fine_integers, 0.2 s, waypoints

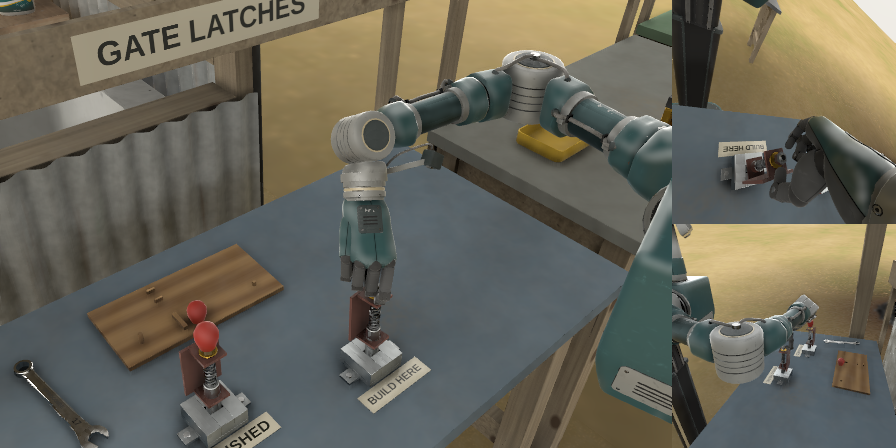R 422 34 160, 0 0 -100, -64 76 0, 18, tips 17 24 106, 17 70 108, 6 43 74, -10 40 66, -22 39 59. Base. Camera 102 683 837, 41 -68 -61, -84 -55 5
42232,3384,15992,-10769,29505,54,1773,1683,2399,10650,1715,6995,10752,621,4348,7386,-973,3998,6569,-2152,3882,5924,0,0,0

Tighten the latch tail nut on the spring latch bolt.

41934,3444,15894,-23216,21119,87,1838,1733,2430,10696,1709,7019,10747,623,4429,7257,-982,3978,6613,-2077,3947,5938,92,19,7
